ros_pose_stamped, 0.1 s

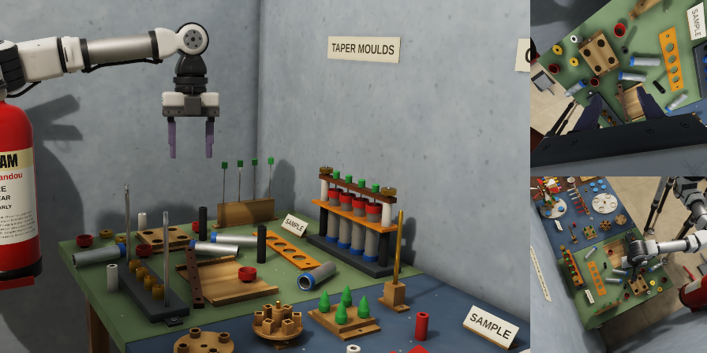R 782 -22 1010, -5 -4 -100, 66 -75 0, 62. Base. Camera -181 -710 1237, 86 46 -23, 48 -88 3
pose: {position: {x: 0.7816, y: -0.0222, z: 1.0105}, orientation: {x: 0.934, y: 0.355, z: -0.031, w: 0.010}}
gripper: {position: 0.0616}
base: {forward: 0.0000, left: 0.0000, turn_left: 0.000}

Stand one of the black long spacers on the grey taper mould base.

pose: {position: {x: 0.8047, y: -0.0172, z: 0.9852}, orientation: {x: 0.914, y: 0.393, z: -0.090, w: 0.041}}
gripper: {position: 0.0380}
